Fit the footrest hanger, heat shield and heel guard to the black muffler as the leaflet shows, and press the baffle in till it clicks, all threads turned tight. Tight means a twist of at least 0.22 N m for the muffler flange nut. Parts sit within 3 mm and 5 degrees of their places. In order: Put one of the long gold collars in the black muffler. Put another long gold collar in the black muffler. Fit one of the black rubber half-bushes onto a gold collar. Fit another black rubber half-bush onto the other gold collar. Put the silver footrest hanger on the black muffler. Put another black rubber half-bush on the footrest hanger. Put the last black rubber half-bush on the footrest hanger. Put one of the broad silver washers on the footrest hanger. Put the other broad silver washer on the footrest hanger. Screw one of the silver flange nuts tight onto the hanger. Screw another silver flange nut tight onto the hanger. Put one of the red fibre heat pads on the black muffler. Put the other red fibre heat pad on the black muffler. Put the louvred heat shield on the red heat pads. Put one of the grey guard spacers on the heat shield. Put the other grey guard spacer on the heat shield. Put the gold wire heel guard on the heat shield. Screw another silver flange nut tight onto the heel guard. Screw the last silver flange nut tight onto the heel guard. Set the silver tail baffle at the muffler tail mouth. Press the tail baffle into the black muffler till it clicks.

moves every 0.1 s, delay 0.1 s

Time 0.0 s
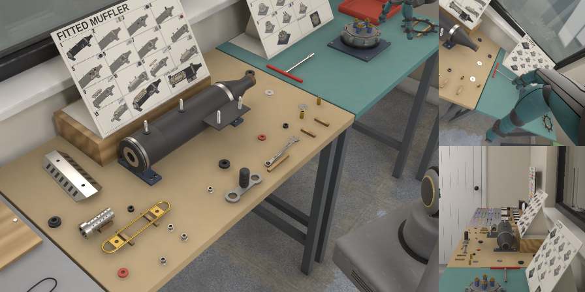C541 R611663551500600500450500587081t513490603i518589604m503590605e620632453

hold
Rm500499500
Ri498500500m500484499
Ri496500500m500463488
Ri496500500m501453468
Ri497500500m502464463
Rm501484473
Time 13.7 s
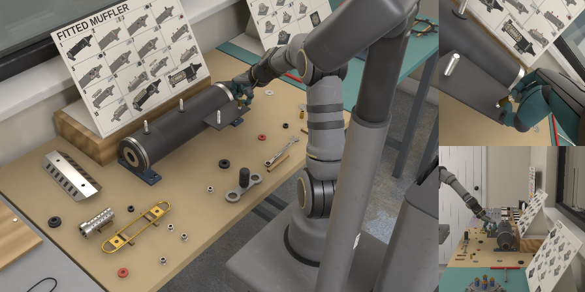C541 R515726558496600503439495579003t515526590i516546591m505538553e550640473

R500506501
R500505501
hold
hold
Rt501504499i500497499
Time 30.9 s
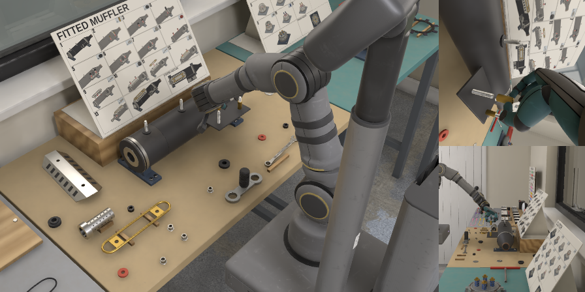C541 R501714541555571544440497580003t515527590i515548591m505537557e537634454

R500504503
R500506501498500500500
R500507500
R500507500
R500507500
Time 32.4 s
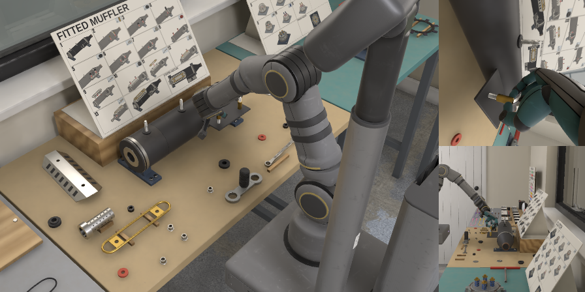C541 R501723541554573541440500580003t515527590i515548591m505537557e533636457

R500506500
R500507501
R500507501
R500507501
R500505500
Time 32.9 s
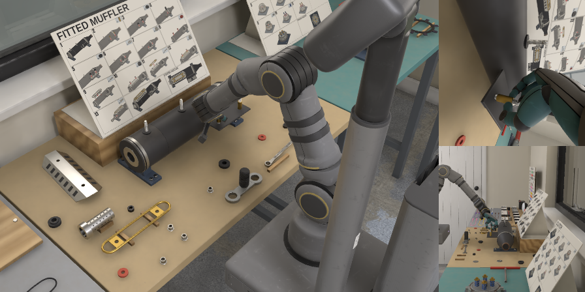C541 R501726541554573541440500580003t515527590i515548591m505537557e532637458

R501504500
Rt501503499i500497499
Rt501504499
Rt501504498m500501500
Rt501505498i501496498m500500499
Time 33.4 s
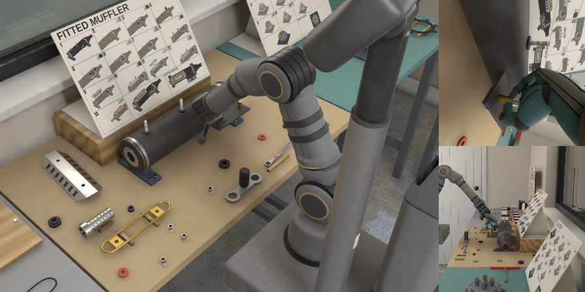C541 R500727541554573541439500580003t515527591i515548592m505537556e531638459

R501500501m500500499
Rm500500499
Rm500500499
Rm500500499
hold
hold
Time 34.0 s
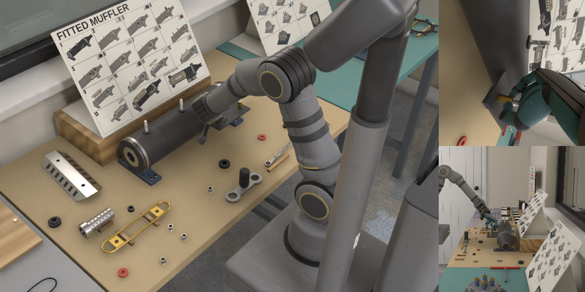C541 R501727541554573541440500580003t515527590i516548591m505537554e531638459

Rt500502499i500498499
Rt500499500i500499500
Ri500501500
Rt500498500i500502500
Rt500498500i500503500
Rt500497500i500503500
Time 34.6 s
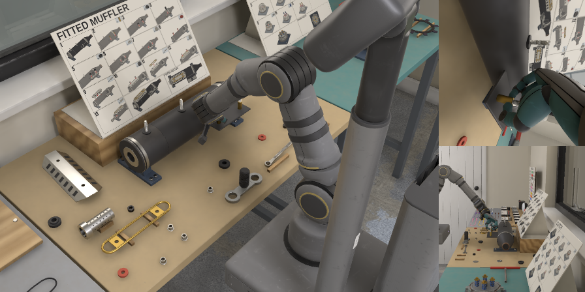C541 R501727541554573541440500580005t515526590i515549592m505537553e531638459

Rt499492500i499509500m500499503
Rt499495500i499509500m500499506
Rm500498505
R501500501i499503500m500500507
Rm500501506
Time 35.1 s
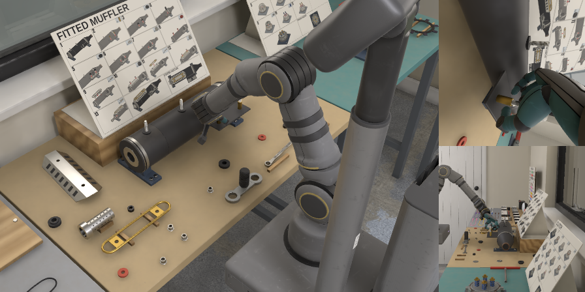C541 R500726541554573541439500580016t514519590i515559592m505536557e531638459

Rm500501507
Rm500502507
Rm500501506
R503493502m499502506
R503478502m499501505
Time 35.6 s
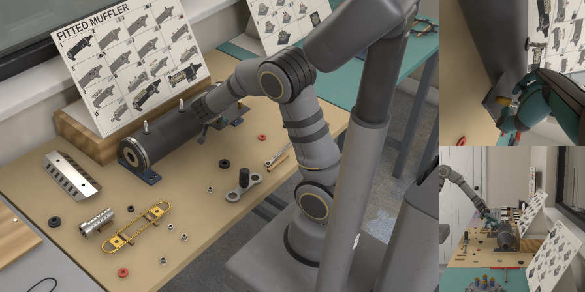C541 R500726541554573541439500579017t514519590i514560592m506537562e531638458

R493469495498499502500t499494500i499505500
R474472482496497504500t498492501i499508500m500500499
R459480471493496506500t498493500m500499497
R452486465492496507500t500496500m501499496
R451489464492496507500
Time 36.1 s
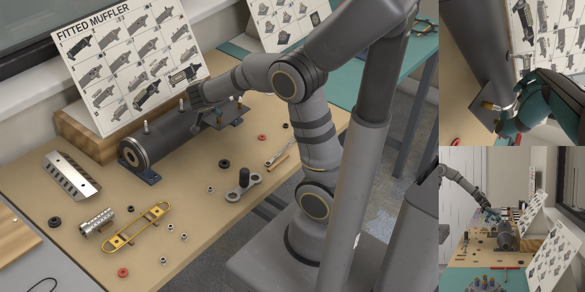C541 R493716536550577539437501578027t512512591i513567592m505537565e536635454

R450490463492495507500m500500499
R450491464492495507500
R450491464491495508500
R451496464492495508500
R452504464492495507500
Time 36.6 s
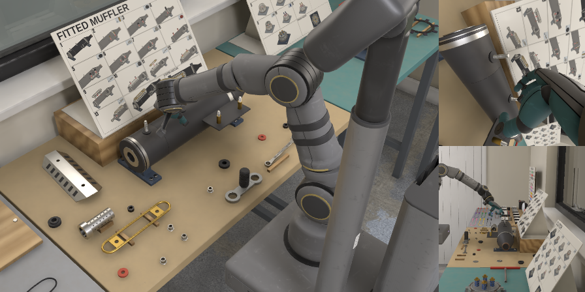C541 R470712519538586532432503573029t513511591i513568592m505537563e533635452

R453512465492495507500
R453518466492495507500
R454522467492496507500
R454524466492496507500
R454525466492496507500
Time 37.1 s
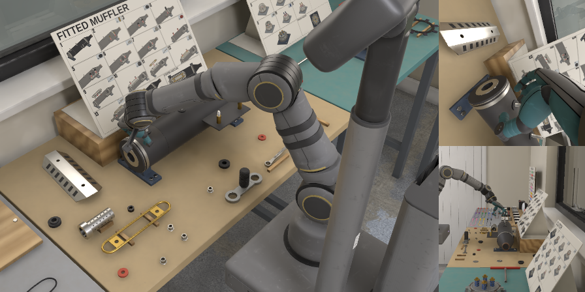C541 R447717503527593524426504567029t513511591i513568592m505537563e524639453

R454525467493495508500
R455525467493495508500
R455524467493495508500
R455524467492496507500
R454524467492496507500
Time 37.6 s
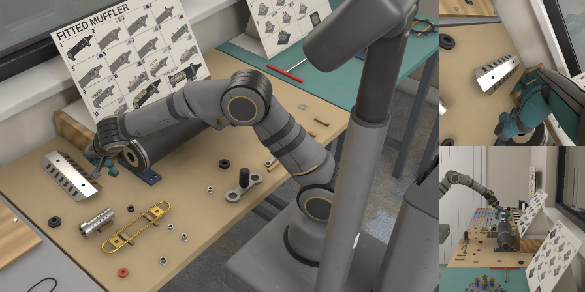C541 R426729487515598514421503562029t513511591i513568592m505537563e511649454

R455525467493495507500
R455525467493495508500
R459523469493496507500
R464519474494497506500
R474513482496497505500
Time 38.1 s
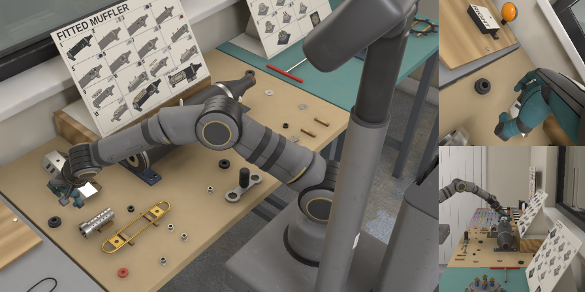C541 R405740471505600503417502556029t513511591i513568592m505537563e499663453

hold
hold
R500499501
hold
hold
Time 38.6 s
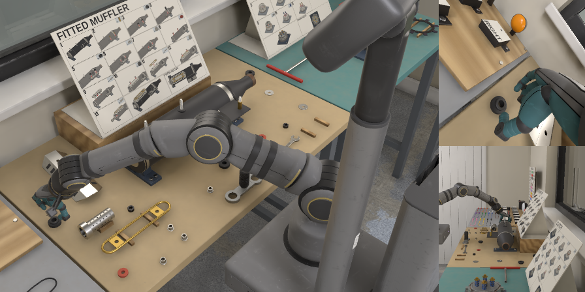C541 R398744466500600500416500554029t513511591i513568592m505537563e495670452

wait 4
R500509502
R500519503
R500524503
R500521502
R500513501
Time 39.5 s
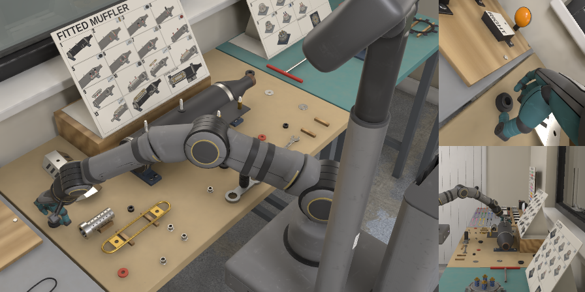C541 R398750467500600500416501554029t513511591i513568592m505537563e494673452

hold
hold
Rt500502500i500497500
Rt501505500i501495500
hold
Rt501504500i501495500
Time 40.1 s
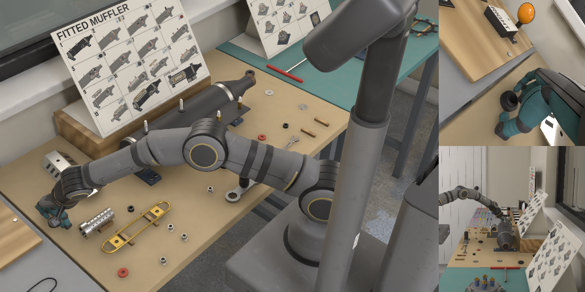C541 R398752467500600500416500554026t513512591i513566592m505537563e493675452

Ri500495500
Rt500502500i500495500
Ri501495500
Rt500502500i501495500
Rt500500499i500499499
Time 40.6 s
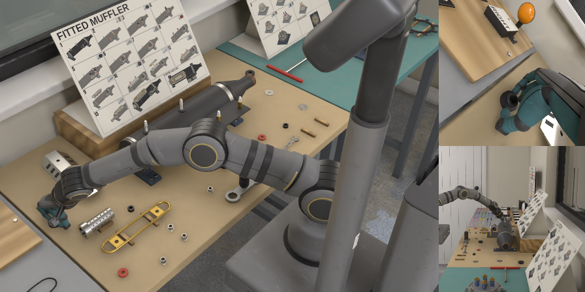C541 R398753467500600500416500554019t514517591i514559592m505537563e493675452

Rt500502499i500498499m500500498
Rt500505499i500496498m500500497
Rt500505499i501495498
Rt500506499i501493498m500500497
hold
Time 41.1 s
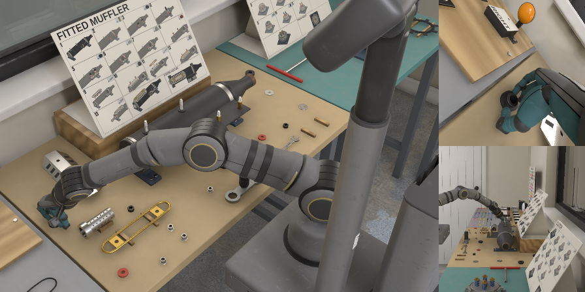C541 R398753467500600500416500554016t514518590i514557591m505537560e493675452

Rt501506498i501493498m500500497
hold
Rm500500497
hold
R501498501
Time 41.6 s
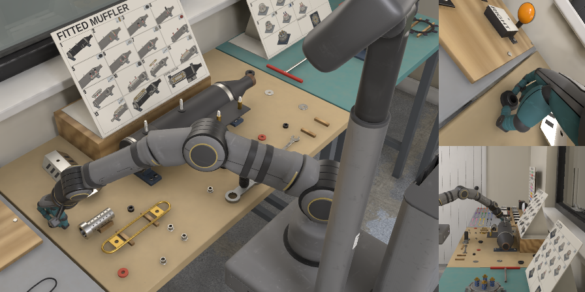C541 R398753467500600500416500554014t515520590i514556591m505537556e493675452

R503491503m500500498
R508482506
R521474515500499500500e517468513
R534472525500498500500m500501499
R543471532
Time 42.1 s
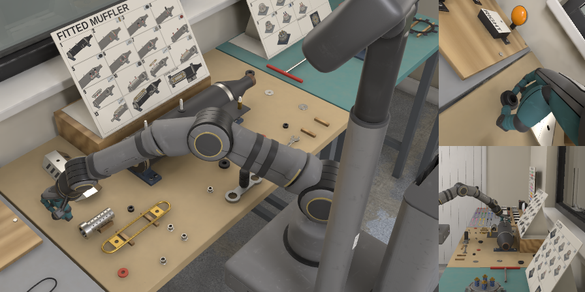C541 R402746470500600500415500553014t515521590i514557591m505537553e496669453

R546472534500498500500
R548472534499498499500
R548472535499498499500
R547472534500497499500
R547472534
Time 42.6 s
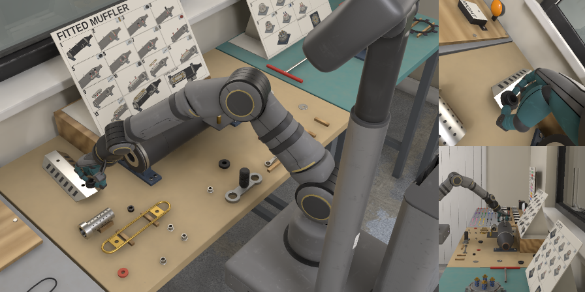C541 R423734485500600500414500551014t515521590i514557591m505538553e512650461

R547472534500498500500
R547472535499498500500
R547472535499497499500
R547472535
R547473535500497499500t499503499
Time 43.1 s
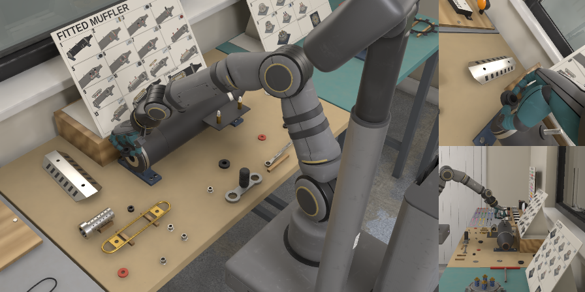C541 R444721500500600500412500547014t515521590i514557591m505538553e532640465

R547475535
R548482536500497500500e537495505
R550491537
R551499538499497500500
R551504538
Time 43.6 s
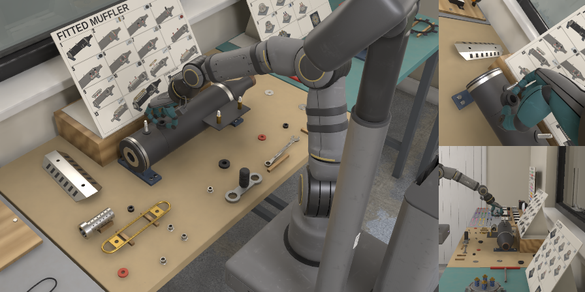C541 R466714516500600500410500544014t514521591i514557591m505538553e549636466

R551507538500497500500
R551508538500498500500
R551509537500498500500
R549509535500498500500
R541507530500498500500
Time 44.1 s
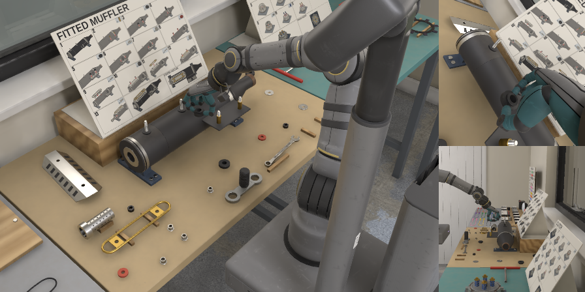C541 R489717533500600500409500541014t514521591i514557591m505538553e564640472

R532506523
R519503514500499499500
hold
R501500502
hold
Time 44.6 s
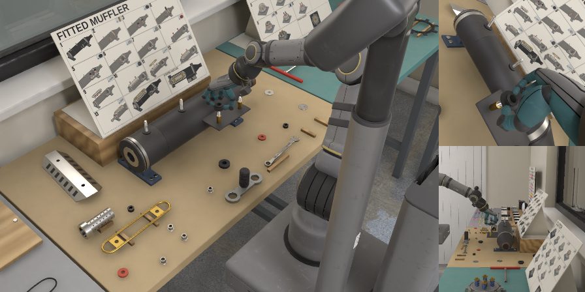C541 R500719540500600500408500539014t514521591i514557591m505538553e571644476

hold
hold
hold
R498500499
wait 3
R500500501
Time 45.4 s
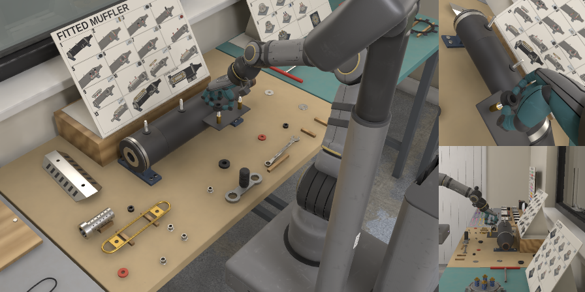C541 R499719540500600500408500539014t514521591i514557591m505538553e571644476

R500501501
R501502501
R501504500
R500506500
R500507500
R500507500
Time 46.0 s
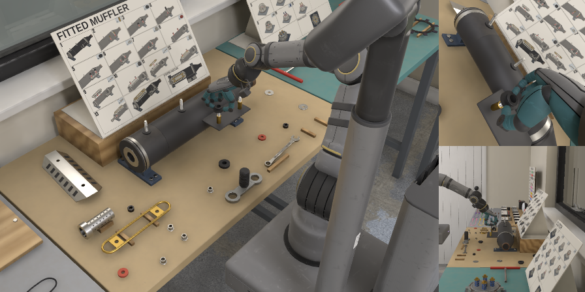C541 R500721540500600500408500539014t514521591i514557591m505538553e571644477

R500506500
R500506501
R500507501
R500507500
R499507500
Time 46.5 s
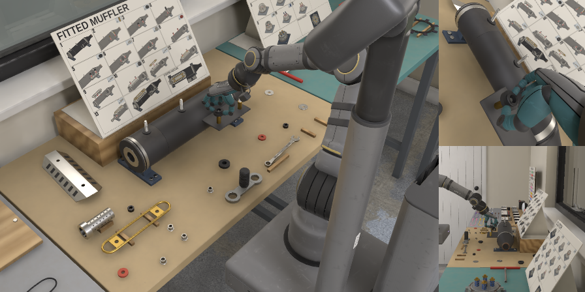C541 R500724540500600500408500539014t514520591i514557591m505538553e571645478

R499506500
R500507500
R500507500
R500507500
R500506500
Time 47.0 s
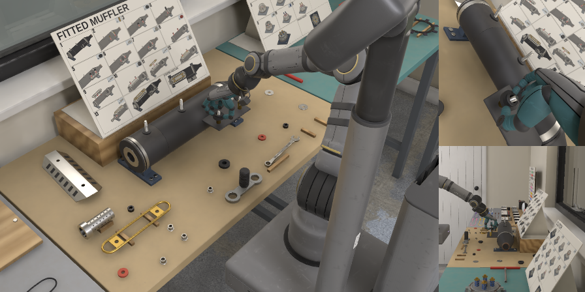C541 R500727540500600500408500539016t514520591i514558592m505538553e571646479

R500506500
R500507500
R500507501
R500507500
R499506500
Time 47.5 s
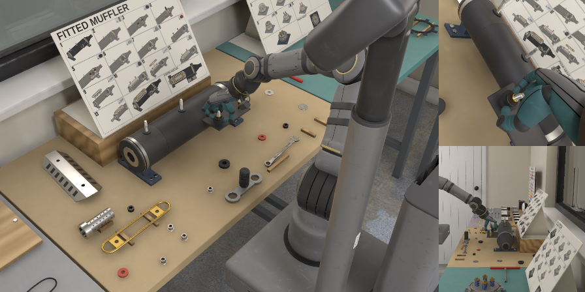C541 R500730540500600500408500539016t514520591i514558592m505538553e571647480

R499506500
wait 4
R500500500
hold
hold
hold
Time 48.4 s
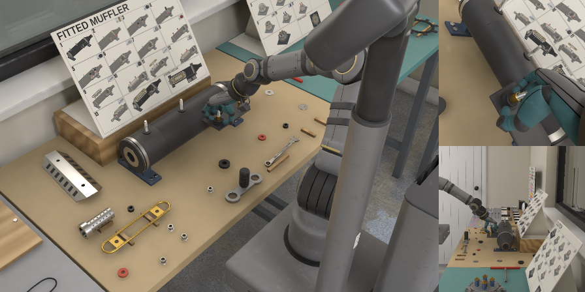C541 R500731540500600500408500539016t514520591i514558592m505538552e571648481

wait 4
Rt499504498i501493497
Rt500501499i501497499
R500501500t500499500i500501500
Rt500499500
Rt500498500i500502500
Rt500498500i500502500
Rt499495500i499505500m500500501
Rt498493500i498509500m500498504
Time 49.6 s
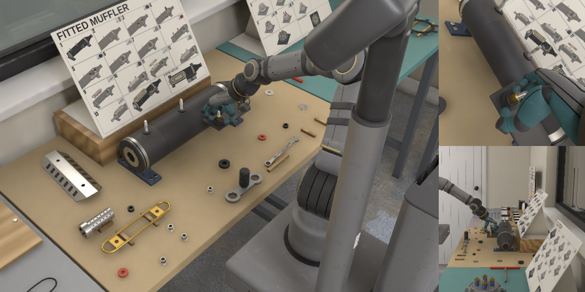C541 R500731540500600500408500539020t514517591i514561592m505538552e571648481

Ri498510499m500497506
R499501500t499497499m500499507
Ri500501499m500500507
Ri500498500m501500506
Rt501500500m500501507
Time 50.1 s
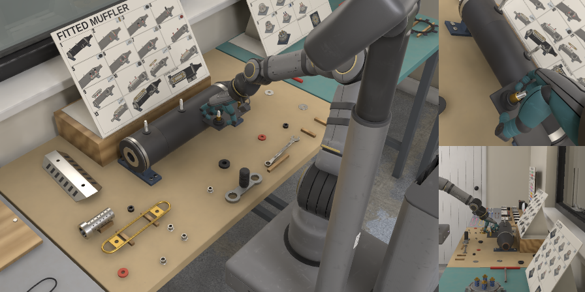C541 R500732540500600500408500539030t512511591i513571591m505536559e571648481

Ri500499500
R500498500t501503500i500497500m500501500
R500486500t501506499i501495499m500500497
R499470500t501500500i500499500m500500498
R499462500t500498500m500500498
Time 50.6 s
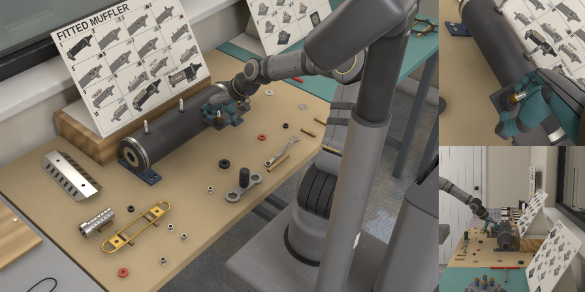C541 R500730540500600500408500539026t513513590i513566591m505537564e571648481

R500465500
R500477501
R500489501
Rm500500501
hold
